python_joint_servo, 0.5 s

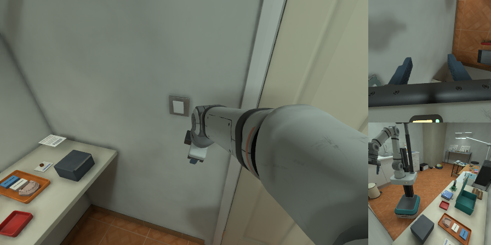R joints 9 -19 136 0 34 -67, 414 -55 273, 47 -7 -88, -74 51 -44, 65. Torso joints 493. Base. Camera 6 121 693, 79 -26 -56, -31 -95 0
arm.servo_j([0.151, -0.331, 2.374, 0.003, 0.599, -1.166])
arm.gripper.move(0.065)
torso.move(0.493)
base.move(0.000, 0.000, 0.000)

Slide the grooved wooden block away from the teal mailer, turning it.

arm.servo_j([0.156, -0.337, 2.377, 0.007, 0.600, -1.172])
base.move(0.050, 0.004, 0.340)
